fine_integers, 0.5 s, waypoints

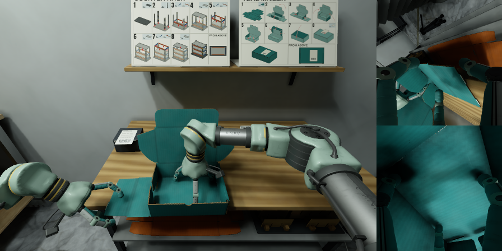R 508 -22 15, 0 0 -100, -52 86 0, 142, tips 0 -81 146, 70 40 146, -70 40 147. L 414 249 22, 9 -68 -72, 4 73 -68, 80, tips 0 48 146, 42 -24 147, -41 -24 146. Base. Head 0 31. Camera 113 2 521, 86 0 -52, 0 -100 0
50808,-2159,1475,-8422,30217,32,14210,0,-8051,14616,6976,4032,14585,-6952,3994,14688,41355,24874,2207,26,28313,-11210,7953,0,4763,14626,4162,-2374,14667,-4137,-2386,14638,0,0,0,-16,5402

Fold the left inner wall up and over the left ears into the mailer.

50794,-2173,770,-8482,30238,-12,14187,0,-7845,14708,6774,3936,14785,-7088,3996,14666,41710,21544,6552,24,28313,-11191,8010,0,4708,14661,4199,-2384,14670,-4208,-2450,14638,3,-2,-2,10,5430
